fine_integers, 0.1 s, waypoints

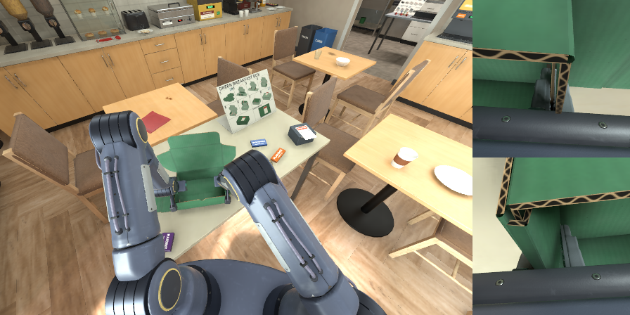R 540 138 27, 49 16 -86, -29 96 2, 21. L 480 366 18, 52 15 -84, -29 96 0, 2. Base. Camera 48 13 781, 66 10 -75, 15 -99 0
54032,13819,2749,-3800,25821,1259,2067,47995,36608,1839,-3754,25441,1060,240,0,0,0

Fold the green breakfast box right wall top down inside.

54109,13618,2675,-3691,25801,1082,0,47906,36656,697,-3693,25553,1023,0,4,65,-8
